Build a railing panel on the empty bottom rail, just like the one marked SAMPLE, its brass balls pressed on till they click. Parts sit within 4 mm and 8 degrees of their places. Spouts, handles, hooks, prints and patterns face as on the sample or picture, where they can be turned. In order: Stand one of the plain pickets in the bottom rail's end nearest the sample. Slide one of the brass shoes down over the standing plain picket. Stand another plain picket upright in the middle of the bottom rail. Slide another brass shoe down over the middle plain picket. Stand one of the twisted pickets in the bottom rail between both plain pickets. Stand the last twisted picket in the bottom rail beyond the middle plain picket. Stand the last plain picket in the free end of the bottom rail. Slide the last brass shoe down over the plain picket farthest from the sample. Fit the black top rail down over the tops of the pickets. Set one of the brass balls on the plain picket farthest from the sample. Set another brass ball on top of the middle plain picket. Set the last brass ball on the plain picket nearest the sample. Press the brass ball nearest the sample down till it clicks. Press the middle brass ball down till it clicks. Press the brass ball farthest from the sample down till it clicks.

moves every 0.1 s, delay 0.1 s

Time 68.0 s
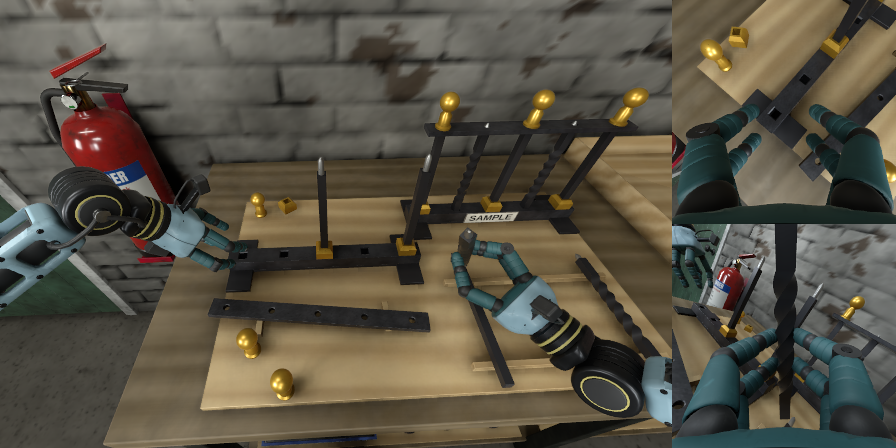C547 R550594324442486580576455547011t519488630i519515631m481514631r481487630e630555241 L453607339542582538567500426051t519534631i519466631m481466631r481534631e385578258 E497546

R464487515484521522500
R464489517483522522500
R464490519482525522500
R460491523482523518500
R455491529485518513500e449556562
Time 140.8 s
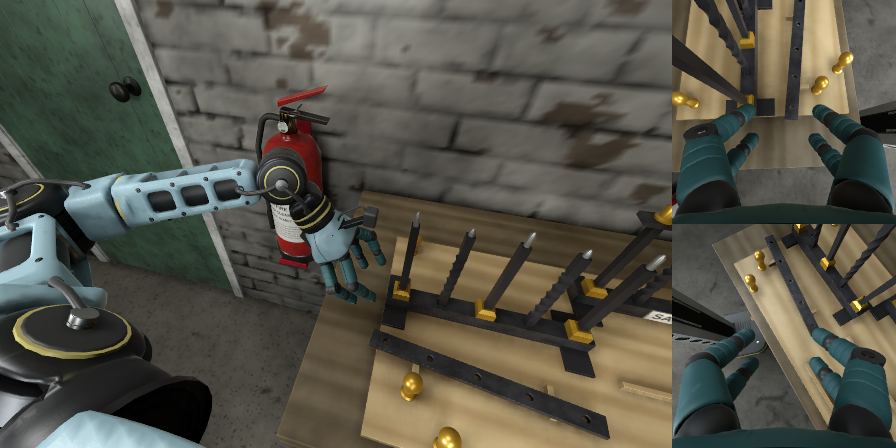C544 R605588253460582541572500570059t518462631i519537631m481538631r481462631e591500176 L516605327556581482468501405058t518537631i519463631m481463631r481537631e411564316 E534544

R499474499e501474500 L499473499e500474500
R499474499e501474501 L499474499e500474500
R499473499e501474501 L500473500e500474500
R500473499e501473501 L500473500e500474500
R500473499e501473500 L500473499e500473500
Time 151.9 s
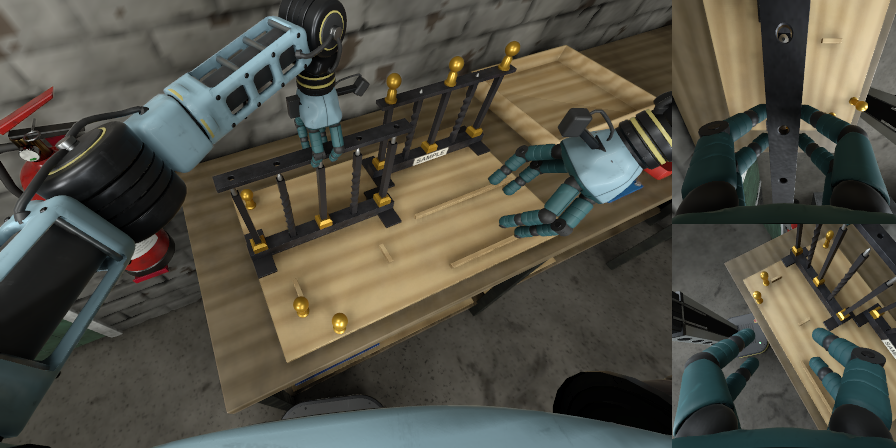C557 R565586315443582506510500599059t518462631i519537631m481538631r481462631e604498248 L495602358499600499541500409027t518521630i519478631m481478631r481521631e450556297 E494556

hold
hold
L499498497
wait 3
L499501497
L499505497
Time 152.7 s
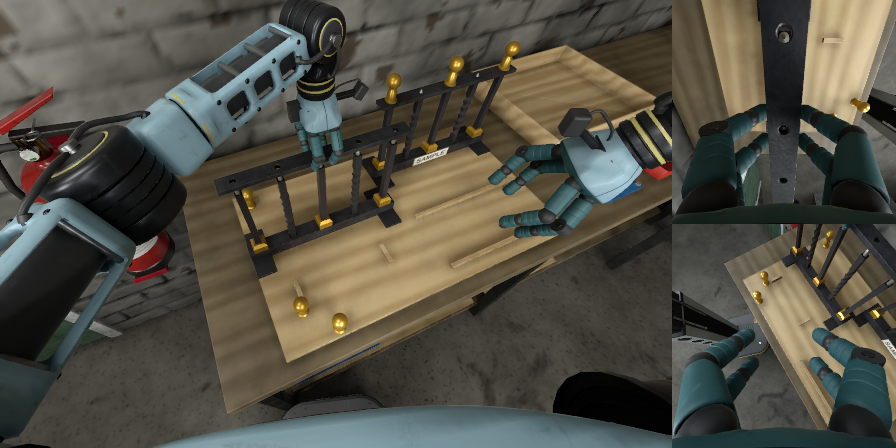C557 R565586315443582506510500599059t518462631i519537631m481538631r481462631e604498248 L495604359500600500541500409027t518521630i519478631m481478631r481521631e449557297 E494556

L499508497
L499509498
L499509498
L499508498
hold
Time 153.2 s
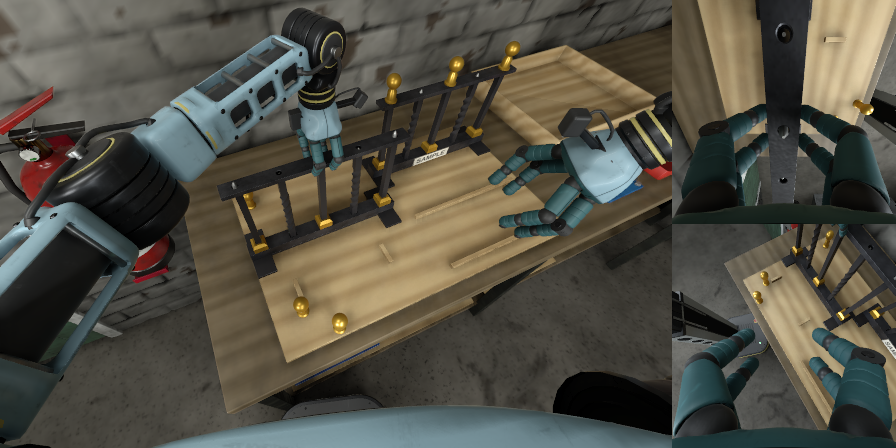C557 R565586315443582506510500599059t518462631i519537631m481538631r481462631e604498248 L495609359500600499541500409027t518521630i519478631m481478631r481521631e450559297 E494556

L498501497
Lt500475490i500540477
hold
hold
L499499498t500481493i500532484m500531485r500470486
L499500498t500493498i500512497m500511497r500489497
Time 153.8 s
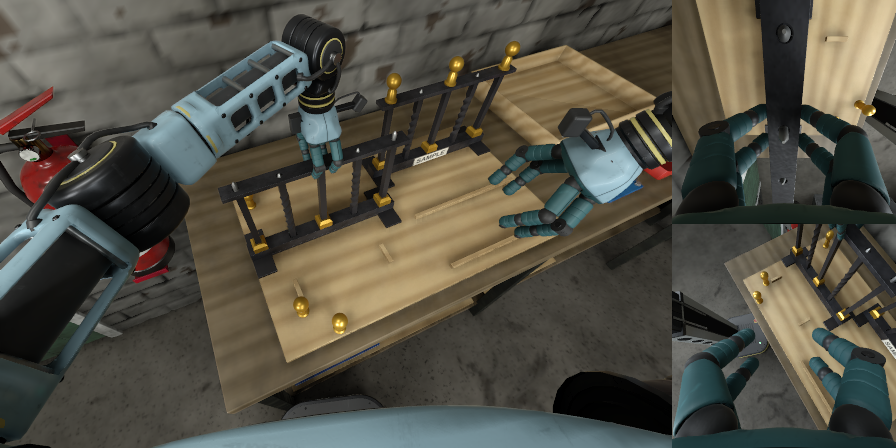C557 R565586315443582506510500599059t518462631i519537631m481538631r481462631e604498248 L495610359500600500541500409027t518521630i519478631m481478631r481521631e449560297 E494556

Lt500501500i500499500m500499500r500501500
L499499497t500503500i500497500m500497500r500503500
Lt500505500i500495500m500495500r500505500
L499498498t500515500i500485499m500485499r500515499
L498490498m500487500r500514500
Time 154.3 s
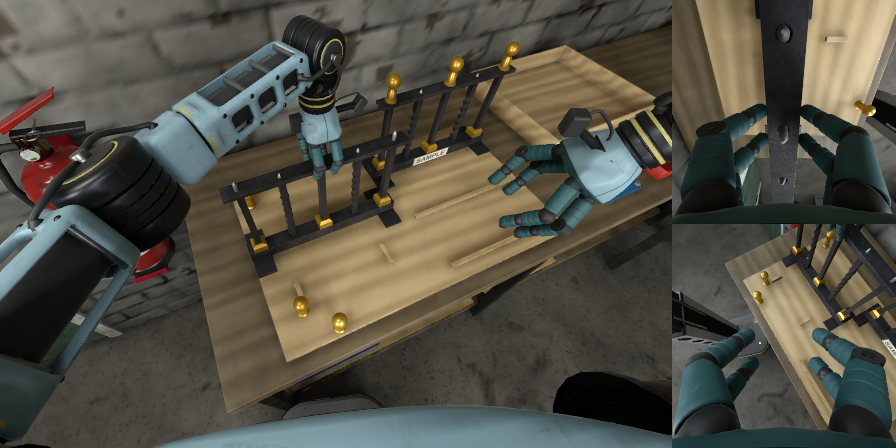C557 R565586315443582506510500599059t518462631i519537631m481538631r481462631e604498248 L495610359500600500541500409036t518526630i519474631m481474631r481526631e449560297 E494556

L498480498t500509501i500490500r500510500
L498470498500499498500m500496500
L496464499501498495500i500499500m500499500
L484459504503494488500
L469457510505491482500
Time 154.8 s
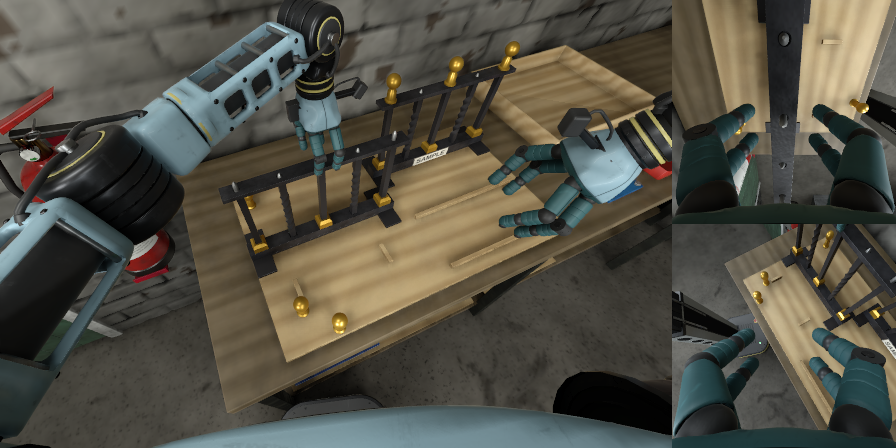C557 R565586315443582506510500599059t518462631i519537631m481538631r481462631e604498248 L495602359501600500542499409059t518537631i519462631m481462631r481537631e448557298 E494556

L451471518507487478500
L438490523508486478500e441519490
L433515525508485481500
L436533524508486485500
L442547522508487489500
